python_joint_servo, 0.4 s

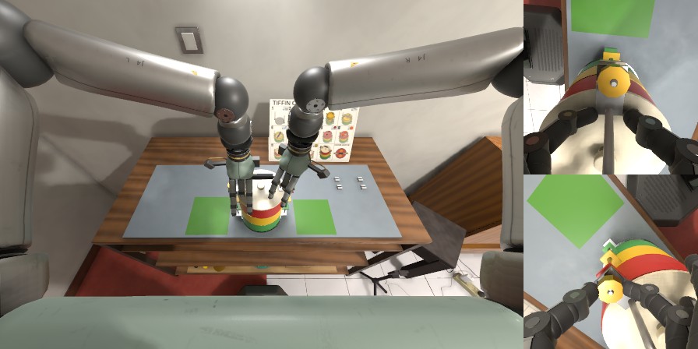R joints 114 25 -112 114 -71 17 36, 457 -96 231, -3 0 -100, -77 63 2, 20, tips 0 -20 144, 23 78 145, 0 18 146, -23 78 145. L joints 116 19 -114 114 -66 15 4, 456 58 221, 2 0 -100, 100 1 2, 24, tips 0 22 142, 23 -100 131, 0 -20 144, -23 -96 135. Torso joints 799. Base. Head 0 52. Camera 128 0 699, 61 0 -79, 0 -100 0
right.servo_j([1.996, 0.440, -1.951, 1.989, -1.242, 0.300, 0.637])
right.gripper.move(0.020)
right.move_thumb(0.000, -0.020, 0.144)
right.move_index(0.023, 0.078, 0.145)
right.move_middle(0.000, 0.018, 0.146)
right.move_ring(-0.023, 0.078, 0.145)
left.servo_j([2.019, 0.325, -1.995, 1.982, -1.153, 0.265, 0.066])
left.gripper.move(0.024)
left.move_thumb(0.000, 0.022, 0.142)
left.move_index(0.023, -0.100, 0.131)
left.move_middle(0.000, -0.020, 0.144)
left.move_ring(-0.023, -0.096, 0.135)
torso.move(0.799)
base.move(0.000, 0.000, 0.000)
head.move(-0.001, 0.907)

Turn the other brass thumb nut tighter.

right.servo_j([1.989, 0.444, -1.943, 1.984, -1.249, 0.299, 0.700])
right.gripper.move(0.027)
right.move_thumb(0.000, -0.024, 0.144)
right.move_middle(0.000, 0.022, 0.146)
right.move_ring(-0.023, 0.077, 0.145)
left.servo_j([2.001, 0.319, -2.008, 1.970, -1.147, 0.261, 0.057])
left.gripper.move(0.035)
left.move_thumb(0.000, 0.028, 0.145)
left.move_index(0.023, -0.100, 0.132)
left.move_middle(0.000, -0.026, 0.146)
left.move_ring(-0.023, -0.101, 0.131)
torso.move(0.798)
head.move(0.001, 0.907)
